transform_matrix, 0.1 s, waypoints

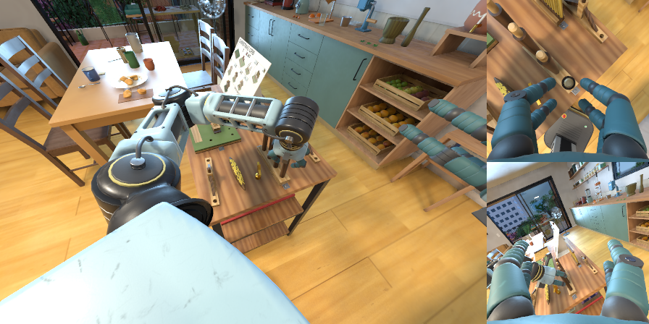R 439 5 386, 58 81 -7, 73 -56 -38, 112, tips 19 -66 131, 19 66 131, -19 66 131, -19 -66 131. L 433 232 148, 38 18 -91, 44 -90 0, 34, tips 19 25 131, 19 -25 131, -19 -25 131, -19 25 132. Base. Head 49 50. Camera 103 59 540, 42 49 -77, 76 -65 0
right matrix: 0.350 0.735 0.581 0.439 -0.169 -0.561 0.810 0.005 0.921 -0.382 -0.072 0.386; gripper: 0.112; thumb: 0.019 -0.066 0.131; index: 0.019 0.066 0.131; middle: -0.019 0.066 0.131; ring: -0.019 -0.066 0.131
left matrix: 0.813 0.439 0.383 0.433 0.399 -0.899 0.184 0.232 0.424 0.003 -0.905 0.148; gripper: 0.034; thumb: 0.019 0.025 0.131; index: 0.019 -0.025 0.131; middle: -0.019 -0.025 0.131; ring: -0.019 0.025 0.132
base: 0.000 0.000 0.000
head: 0.861 0.874

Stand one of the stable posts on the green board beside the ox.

right matrix: 0.349 0.735 0.582 0.440 -0.170 -0.561 0.810 0.005 0.922 -0.381 -0.071 0.386
left matrix: 0.813 0.445 0.377 0.433 0.402 -0.896 0.191 0.232 0.422 -0.003 -0.907 0.131; gripper: 0.025; thumb: 0.019 0.022 0.130; index: 0.019 -0.022 0.130; middle: -0.019 -0.023 0.130; ring: -0.019 0.022 0.131
base: 0.000 0.000 -0.001
head: 0.855 0.871
